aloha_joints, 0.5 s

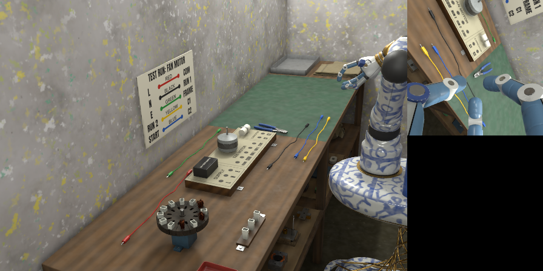R joints 81 -42 -10 140 47 86 -39, 234 -117 324, 80 5 -60, 37 -83 42, 24, tips 0 -21 146, 17 10 147, -17 10 147. Torso joints 474. Base. Camera -84 1563 866, 45 -79 -41, -88 -47 -6
[1.411, -0.731, -0.171, 2.445, 0.812, 1.493, -0.684, 0.17, 0.000, -0.021, 0.146, 0.017, 0.010, 0.147, -0.017, 0.010, 0.147, 0.474, 0.000, 0.000, 0.000]

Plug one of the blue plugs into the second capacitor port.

[1.410, -0.731, -0.173, 2.446, 0.811, 1.494, -0.685, 0.17, 0.000, -0.021, 0.147, 0.017, 0.010, 0.146, -0.017, 0.010, 0.146, 0.474, 0.005, 0.003, 0.029]
